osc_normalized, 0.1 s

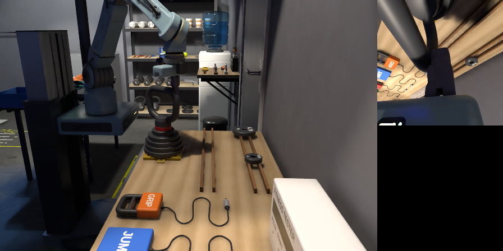R 448 -359 227, 0 0 -100, 61 79 0, 0. Base. Camera 560 -1329 424, -7 95 -31, 100 7 -1

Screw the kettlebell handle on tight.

[0.001, 0.000, 0.012, 0.000, 0.000, 0.000, 0.99, 0.000, 0.000, 0.000]
